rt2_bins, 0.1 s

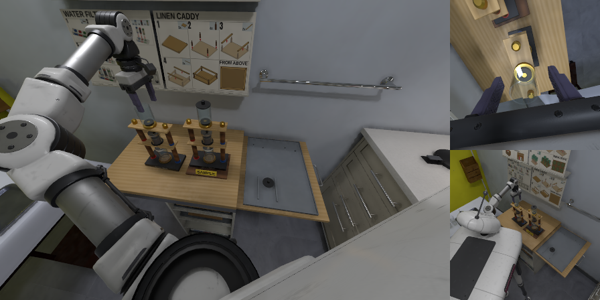R 833 62 379, 0 0 -100, -82 57 0, 72. Base. Head -21 47. Camera 245 -28 672, 64 -24 -73, -36 -93 0

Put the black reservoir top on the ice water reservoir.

0 111 114 126 128 128 118 107 128 128 128 128 128
